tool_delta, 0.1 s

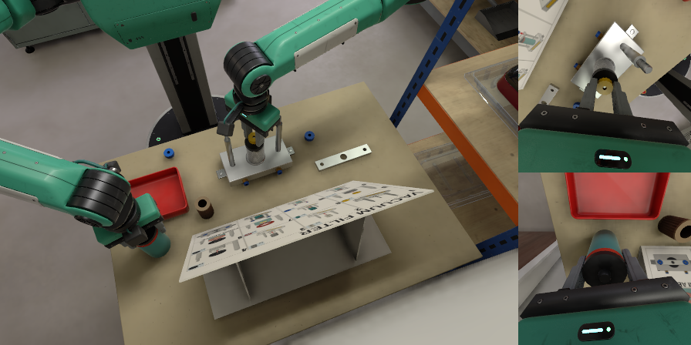R -259 660 191, 0 100 0, 87 0 50, 57. L -29 620 409, 0 100 0, -76 0 65, 25. Base. Camera 745, -3 89 45, 100 3 0

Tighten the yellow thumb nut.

R500500501501500500490 L500499501501500500511 B500500500
